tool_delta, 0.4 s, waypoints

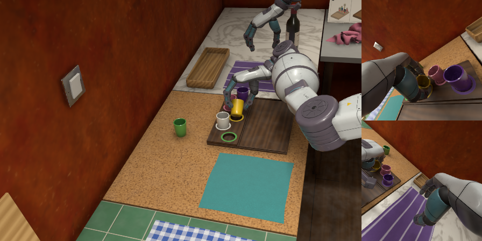R 267 747 1547, 0 100 -1, -100 0 8, 70, tips 21 12 153, 34 103 155, 9 103 154. L 127 846 1277, -34 92 -21, 93 35 5, 39, tips 21 -26 153, 34 -85 155, 9 -85 155. Camera 916, -6 58 82, 99 10 0

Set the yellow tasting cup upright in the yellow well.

R500500500500500500501t500499500i500500500m500500500 L493494491494510506485t502480496i499509498m499509497
